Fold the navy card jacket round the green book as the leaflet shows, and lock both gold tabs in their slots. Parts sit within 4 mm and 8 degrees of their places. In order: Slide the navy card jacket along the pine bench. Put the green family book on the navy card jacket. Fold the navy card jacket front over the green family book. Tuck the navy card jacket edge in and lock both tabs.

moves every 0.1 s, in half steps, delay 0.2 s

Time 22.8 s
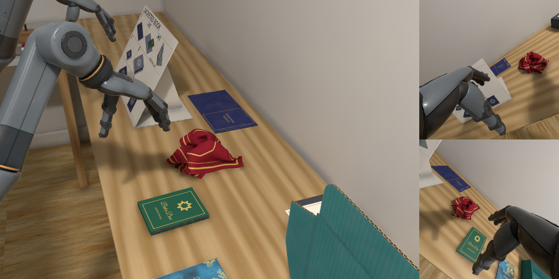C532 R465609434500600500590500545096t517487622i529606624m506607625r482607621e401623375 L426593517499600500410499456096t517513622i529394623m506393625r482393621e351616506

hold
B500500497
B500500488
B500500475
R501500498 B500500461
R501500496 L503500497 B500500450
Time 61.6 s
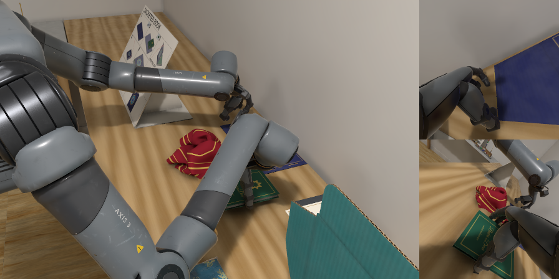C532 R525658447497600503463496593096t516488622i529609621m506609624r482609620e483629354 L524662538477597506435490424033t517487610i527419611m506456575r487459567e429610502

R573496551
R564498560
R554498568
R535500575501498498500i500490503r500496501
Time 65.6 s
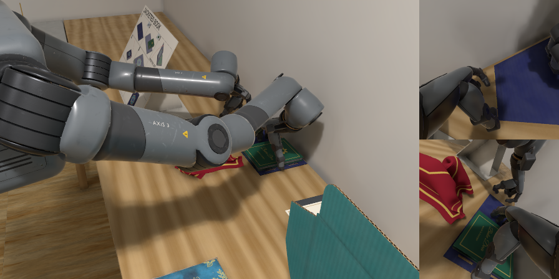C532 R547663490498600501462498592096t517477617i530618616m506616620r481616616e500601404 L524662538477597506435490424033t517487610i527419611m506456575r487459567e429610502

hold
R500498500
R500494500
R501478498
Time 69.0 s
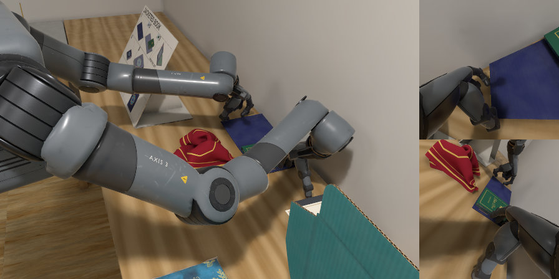C532 R561663461503600498473503596096t517478617i530615619m506615620r481616616e503612381 L524660535478597507433490426034t517487610i527418613m506456575r487459567e429610502

L511454481490528497500
Rm500502500 L511464483490530497500i500503499
L509472482489530499500
L509474482487528498500
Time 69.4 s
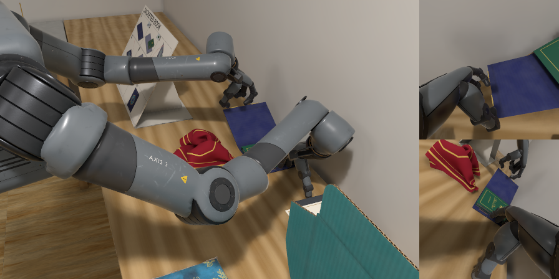C532 R561663461503600498473503596096t517478617i530615619m506615620r481616616e503612381 L525648533481598505422489438033t517487610i527419612m506456575r487459567e426609505

Rm500502501 L511478483484524492500i500502500
L511482483480520490500
L508486484478518490500
L509486482479516488500e489500508
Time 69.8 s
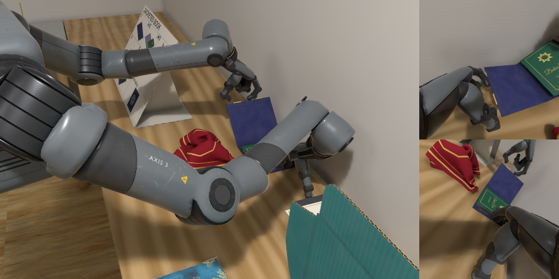C532 R561663460503600498474503596096t517478617i530615619m506616619r481616616e503612381 L527642529486599499412487455033t517487610i527421611m506456575r487459567e424608508

L510488478477512489500e491500505
L514488476477510489500
R499514502 L514492476476508491500
L516494472476508491500
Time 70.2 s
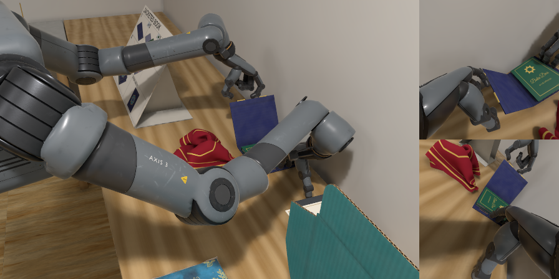C532 R561663460503600498474503596096t517478617i530615619m506617620r481616616e503612381 L529638524494599484407489466032t517487610i527421611m506456575r487459567e423608509

L517498468477504493500i500499500
L516504468480500495500
R498514499m500501500 L514514471487496498500
L510524478495494502500
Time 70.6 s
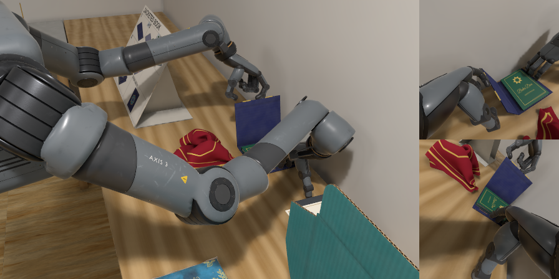C532 R561663461503600498474503596096t517478617i530615619m506616620r481616616e503612381 L532637517500595468405490471032t517487610i527421611m506456575r487459567e423609507

L507518490499494502500i500499500
Li500499501
L504502502
Rm500500501
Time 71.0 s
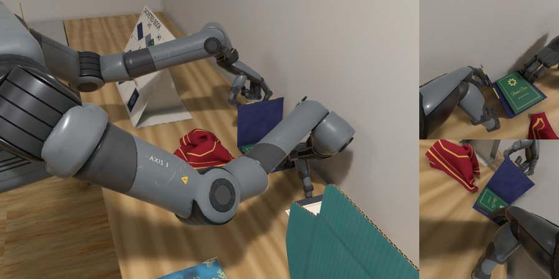C532 R561663461503600498474503596096t517478617i530615619m506616619r481616616e503612381 L533640513501593464406488468033t517487610i527420611m506456575r487459567e424611505

L502502501
L501510498503494504500
L503518495505486509500
L504524491506480512500
L504528491507476512500i500500499
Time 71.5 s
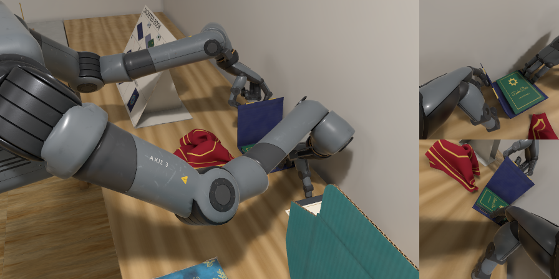C532 R561663461503600498474503596096t517478617i530615619m506616619r481616616e503612381 L533641512500594465407487465033t517487610i527420612m506456575r487459567e424611505

L504530491507472512500
L505530489506472514500
L507528490505472513500
Rm500500501 L506526492506472512500
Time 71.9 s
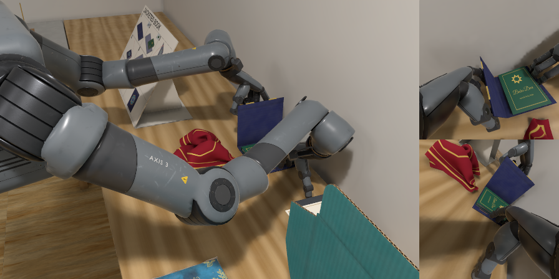C532 R561663461503600498474503596096t517478617i530615619m506616619r481616616e503612381 L534647510498595470417481447033t517487610i527420611m506456575r487459567e426613502

L506526492505472513500
L505526494503474512500
L508524493502474510500
L507522495502476510500t500500501
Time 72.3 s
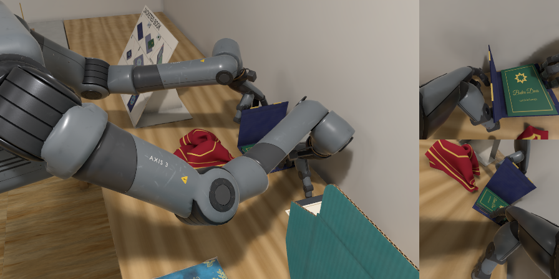C532 R561663461503600498474503596096t517478617i530615619m506616619r481616616e503612381 L535652508494596472432476431033t517488610i527420611m506456575r487459567e430613497

L507520495502478510500
L506520496502478510500e520484494
L506520496500478509500e520480501
L505518498501478507500e520484494
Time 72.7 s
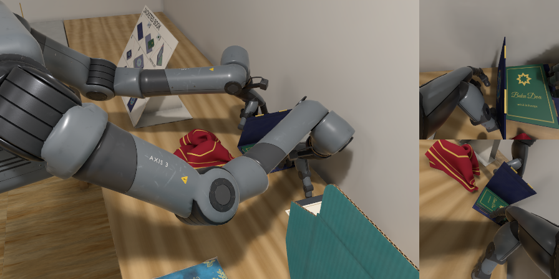C532 R561663461503600498474503596096t517478617i530615619m506616619r481616616e503612381 L536656507492596472447472420033t517488611i527420611m506456575r487459567e435611493

L506520496501478507500
L507518495500480509500
Rm500500502 L507518495499482506500
L508516497498482504500t501499499
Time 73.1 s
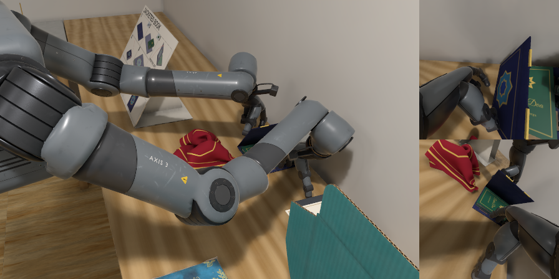C532 R561663461503600498474503596096t517478617i530615619m506616619r481616616e503612381 L536660506491595471465469412033t517488611i527420611m506456575r487459567e441607490

L506516501499484502500
Rm500499501 L505514498499486502500
L505516498499486502500
L507514499499486502500
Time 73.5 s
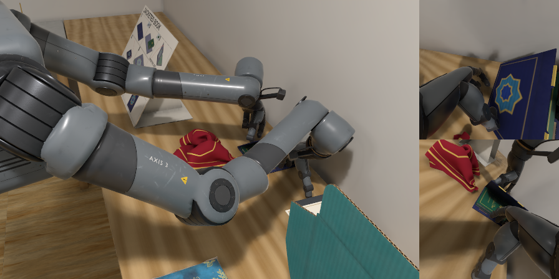C532 R561663461503600498474503596096t517478617i530615619m506616620r481616616e503612381 L537663505492595469475468409033t517487610i527420611m506456575r487459567e444605487

L508510497502478501500
Rm500499500 L511510492504472500500t502501501
L514510489503470499500
L514508489502472501500
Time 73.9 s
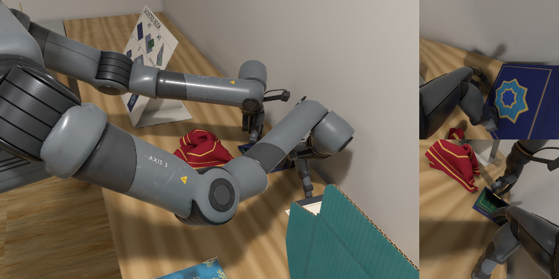C532 R561663461503600498474503597096t517478617i530614619m506616620r481616616e503612381 L539664504497595469491468406032t516486609i527420611m506456575r487459567e448602483

L512508488500482500500t503502502
Ri500501499 L509508486499496502500e508490493
Rm500500501 L505506489495508502500t504504503e497498510
R499514502 L503502488491516500500e494506517
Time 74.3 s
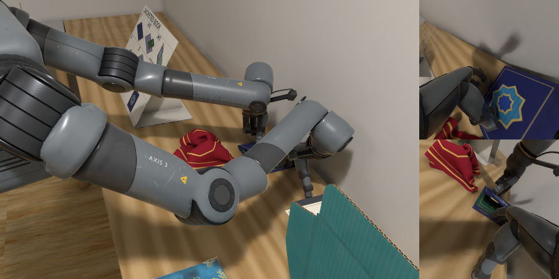C532 R561663461503600498474503597096t517478617i530614619m506616619r481616616e503612381 L540664502501595468503468405030t516484609i527420611m506456575r487459567e451598479

L503500490487520500500t503506503e492504516
R498514504 L502496492483522503500t502506502i500502500
L503496490481522502500t500504501
L505494489483522503500t499502500i499506500
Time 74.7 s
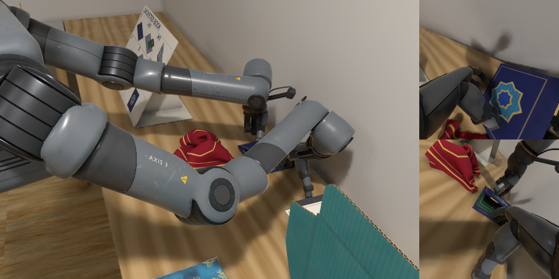C532 R561663461503600498474503596096t517478617i530614618m506616620r481616616e503612381 L540663501497592461493461408035t520488611i527416611m506456575r487459567e450599482

R497516501 L507496486486520502500i499508500
L510496485488514501500t498498499i499510500
Rm500503500 L507500486i499511499
L507502486496506500500t498497499i499511499
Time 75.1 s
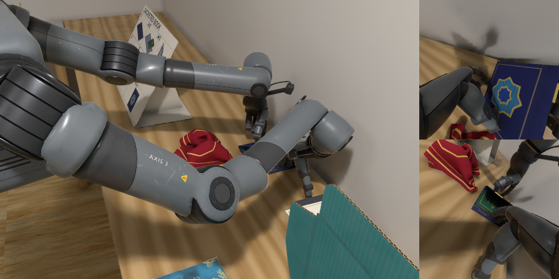C532 R561663461503600498474503596096t517478617i530614619m506614620r481616616e503612381 L540662501490588453483452414039t519491612i527414612m506456575r487459567e451596483

Ri500502499m500503500 Li499511499
Ri500503499 L506504487i499511499
Rm500503500 L505504489498504499500i499510499
Rm500503500
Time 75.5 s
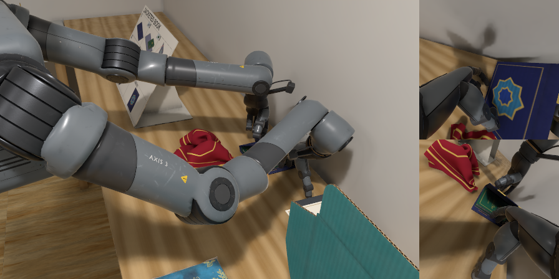C532 R561663461503600498474503597096t517478617i530614619m506615619r481616616e503612381 L540661500489587452482451415033t517487611i527419612m506456575r487459567e452594482

L503502493
R496514503m500502501 L503502495
hold
L497504496503500499500i499506499
R498512499i500503499 L495506497508498497500i499505499
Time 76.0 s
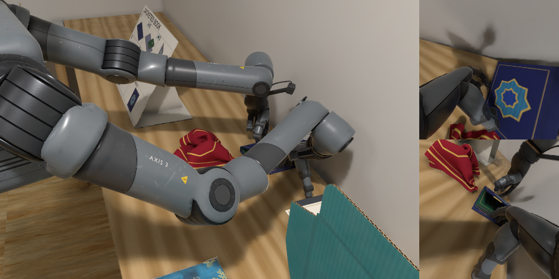C532 R561663461503600498474503597096t517478617i530614619m506616619r481616616e503612381 L540661500489587452481451415032t517487611i527422612m506456575r487459567e452595482

R500506496493498501500 L493506501508498497500
R502500492493496501500 L496504505i500502499
R505494489 L499504502507502499500
R507490486i500499500m500499501 L501504498512502499500i500499500
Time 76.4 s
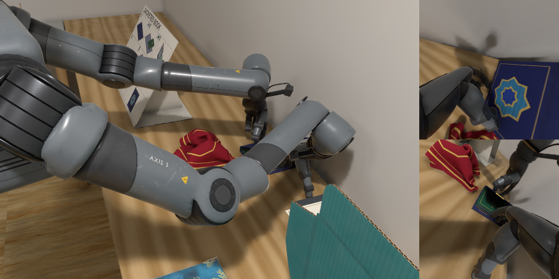C532 R561663460503600498473503596096t517478617i530616618m506618619r481616616e503612381 L539662500491589456482455413030t517487611i527425611m506456575r487459567e449599485

R506484483i500498501m500498501 L500504496512500497500i500497501
R505484485m500498500 L500502496512500497500i500496501
R504480491i500499500m500498499 L499504497514500498500i501496500
R503478495500500500500 L499506497515500496500t501501500
